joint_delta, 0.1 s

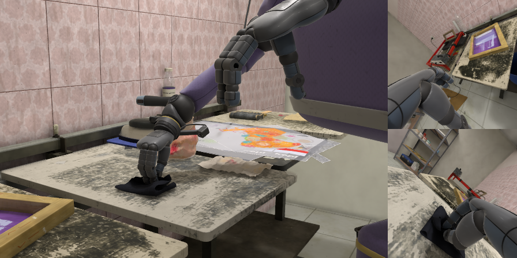R joints -11 49 -18 73 136 -29 -105, 350 -422 23, 26 18 -95, 79 52 32, 0, tips 17 27 105, 26 38 106, 7 38 106. L joints 43 10 -75 119 8 -111 78, 349 -10 251, 0 0 -100, -100 0 0, 83, tips 17 11 104, 26 -92 107, 7 -92 107. Torso joints 484. Camera 640 399 299, -43 -89 -19, -90 43 0

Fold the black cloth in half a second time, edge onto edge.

R495501503503501500499500t501510497i500493496m500497499
